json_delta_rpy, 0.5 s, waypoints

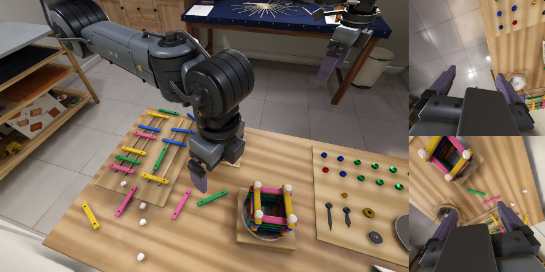R 567 -195 206, 0 0 -100, 7 -100 0, 94. L 594 269 245, 0 0 -100, 0 -100 0, 94. Base. Camera 705 -351 556, -48 44 -76, 70 71 -3

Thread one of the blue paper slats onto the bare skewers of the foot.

{"right": {"position": {"x": -34.0, "y": 84.4, "z": -17.6}, "rotation": {"roll": -0.2, "pitch": 0.0, "yaw": 33.8}, "grip": 0.32}, "left": {"position": {"x": -0.2, "y": 0.1, "z": 0.0}}, "base": {"forward": 0.0, "left": -0.2, "turn_left": 0.0}}
